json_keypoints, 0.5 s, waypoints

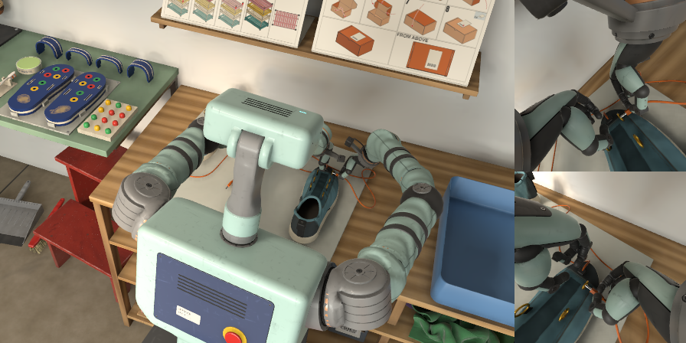R 654 -54 62, -46 39 -80, 89 18 -42, 0, tips 15 31 91, 16 45 92, 6 38 53. L 653 -4 87, -1 -8 -100, -100 -7 1, 5, tips 14 -27 91, 15 -52 92, 5 -37 62. Base. Camera -447 -247 1123, 66 28 -70, 43 -90 5
{"right": {"points": [708.2, -100.5, 158.2, 644.6, -55.4, 66.4, 662.4, -51.7, 58.1], "thumb": [15.2, 31.2, 90.7], "index": [15.6, 45.2, 92.0], "middle": [5.7, 38.3, 52.9]}, "left": {"points": [653.9, 6.1, 206.7, 640.3, -5.0, 87.3, 665.5, -3.1, 86.9], "thumb": [14.3, -26.8, 90.5], "index": [15.0, -52.3, 91.6], "middle": [5.3, -36.9, 62.3]}, "base": [0.0, 0.0, 0.000]}

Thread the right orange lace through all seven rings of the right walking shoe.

{"right": {"points": [708.6, -93.5, 159.6, 644.7, -48.2, 68.2, 662.4, -44.4, 59.8], "thumb": [17.2, 47.2, 80.7], "index": [19.1, 30.8, 81.6]}, "left": {"points": [654.1, 3.5, 204.5, 640.4, -8.4, 85.2, 665.8, -6.8, 84.9], "thumb": [14.2, -26.9, 90.5], "index": [14.3, -52.1, 91.6], "middle": [5.3, -36.9, 62.5]}, "base": [0.0, 0.1, 0.000]}
